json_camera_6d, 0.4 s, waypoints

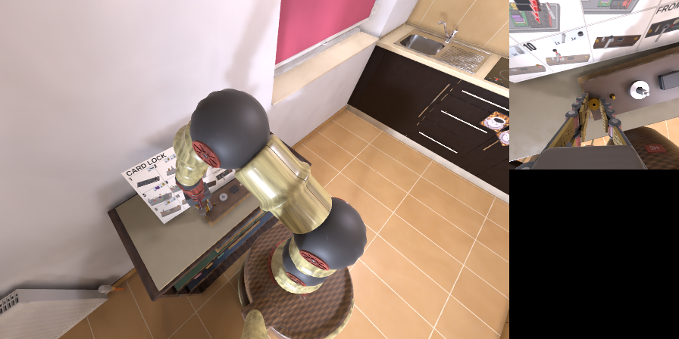R -221 177 865, -1 54 84, 89 -38 25, 22. Base. Camera 905, 0 -54 -84
{"arm": {"position": [-0.221, 0.177, 0.865], "rotation": [-0.454, -0.750, 0.481, 0.891, -0.379, 0.251], "gripper": 0.022}, "base": [0.000, 0.000, 0.000]}

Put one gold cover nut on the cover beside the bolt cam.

{"arm": {"position": [-0.221, 0.180, 0.868], "rotation": [-0.454, -0.750, 0.481, 0.891, -0.379, 0.251], "gripper": 0.014}, "base": [0.000, 0.000, 0.000]}
